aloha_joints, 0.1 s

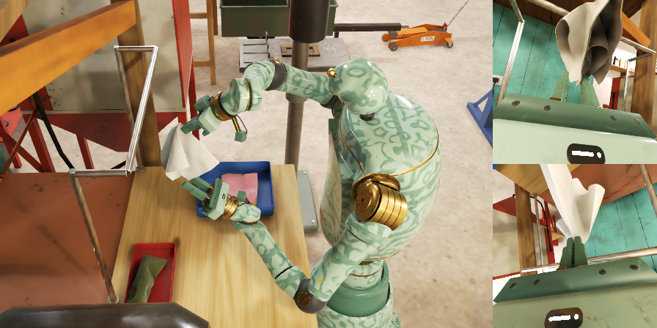R joints 125 -12 -76 61 112 -140 -46, 549 63 464, 72 -24 -65, 31 95 -1, 2. L joints 35 20 -50 107 -76 -53 116, 559 80 287, 78 -12 61, -15 -99 0, 24. Torso joints 331. Base. Camera 403 1072 1235, 0 -75 -66, -100 1 0
[0.618, 0.349, -0.871, 1.863, -1.323, -0.926, 2.026, 0.22, 2.179, -0.217, -1.324, 1.063, 1.953, -2.437, -0.804, 0.02, 0.331, 0.000, 0.000, 0.000]

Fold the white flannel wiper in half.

[0.617, 0.343, -0.869, 1.861, -1.320, -0.930, 2.016, 0.18, 2.179, -0.216, -1.323, 1.065, 1.953, -2.437, -0.804, 0.00, 0.331, 0.000, 0.000, 0.000]
